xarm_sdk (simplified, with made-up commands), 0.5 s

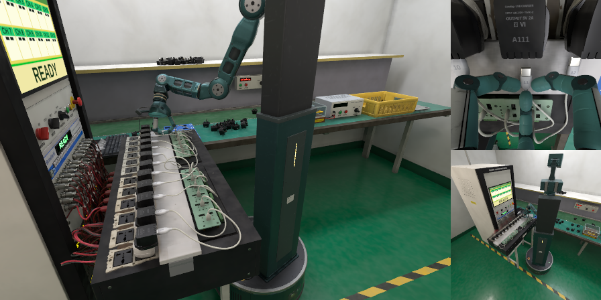R 332 328 145, -4 2 -100, 61 -79 -4, 14, tips 0 -17 136, 15 9 136, -9 5 134. Base. Camera -684 745 540, 72 -56 -41, -62 -79 -2
arm.set_servo_cartesian([331.8, 328.3, 144.8, -177.7, 1.1, 37.8])
arm.set_gripper_position(78)
arm.move_thumb(0.0, -17.2, 136.2)
arm.move_index(15.2, 8.8, 136.5)
arm.move_middle(-9.0, 5.2, 134.2)
base.move(0.0, 0.0, 0.0)

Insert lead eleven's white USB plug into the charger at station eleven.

arm.set_servo_cartesian([331.1, 335.9, 155.8, -172.8, -8.5, 32.1])
arm.set_gripper_position(80)
arm.move_thumb(0.0, -16.2, 136.2)
arm.move_index(14.2, 7.8, 135.5)
arm.move_middle(-11.1, 6.2, 135.3)
base.move(-0.1, 0.0, 0.0)
